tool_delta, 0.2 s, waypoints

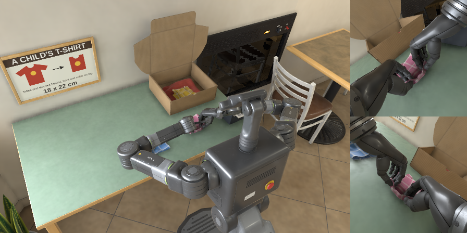R 206 1139 1065, -22 97 -13, -79 -9 61, 0, tips 16 42 123, 21 57 126, 4 57 125, -12 52 122, -28 54 109. L 144 1140 1028, 23 97 12, 14 8 -99, 0, tips 16 -42 122, 21 -57 125, 4 -56 124, -12 -52 121, -28 -54 109. Base. Camera 1157, 3 71 70, 100 -4 0

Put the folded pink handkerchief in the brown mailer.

R501501493500500500500t500511496i499490497m500497499r500499500l501499500 L502499493500500500501t500490496i500507497m500502499r500500500l500500500
